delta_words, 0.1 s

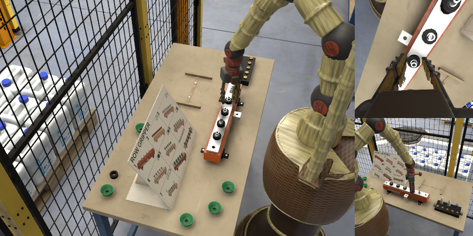R 211 1202 1273, -1 100 1, -97 0 -25, 44. Base. Camera 2136, -2 72 69, 100 2 0

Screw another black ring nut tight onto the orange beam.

R right 0 ccw 10 close 21
